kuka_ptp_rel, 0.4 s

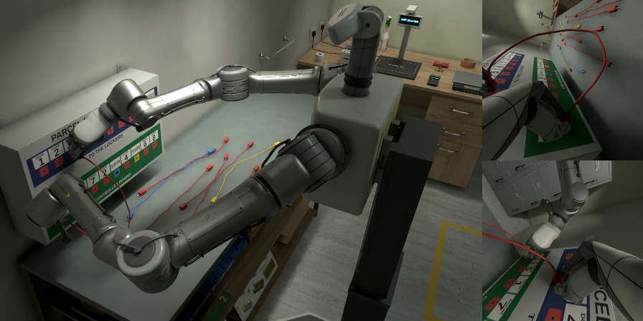R joints 85 5 -69 65 53 -44 -16, 751 274 343, 63 2 -78, 0 100 3, 1, tips 17 38 133, 17 63 135, 7 48 68, -11 46 61. L joints 39 58 -34 82 99 -49 -94, 752 379 176, 63 -2 -78, 1 100 -2, 0, tips 17 -39 134, 18 -64 135, 7 -49 68, -11 -46 61. Torso joints 873. Base. Camera -123 987 1028, 36 -75 -56, -89 -46 3

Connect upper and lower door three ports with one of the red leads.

R: PTP_REL {A1 0.72, A2 -1.49, A3 0.05, A4 -5.45, A5 3.86, A6 2.09, A7 -4.71}
R: GRIP(0.0)
R: SET_index({index_x 0.3, index_y -0.4, index_z -1.0})
R: SET_middle({middle_x 0.1, middle_y 1.0, middle_z -1.1})
L: PTP_REL {A1 2.28, A2 -2.62, A3 0.02, A4 -5.78, A5 0.70, A6 -1.76, A7 -3.23}
L: GRIP(0.0)
L: SET_thumb({thumb_x -1.2, thumb_y 0.4, thumb_z -0.5})
L: SET_index({index_x 0.3, index_y 1.1, index_z -0.9})
L: SET_middle({middle_x 0.0, middle_y 0.0, middle_z -1.2})
SET_base({forward -0.4, left -0.1, turn_left 0.02})
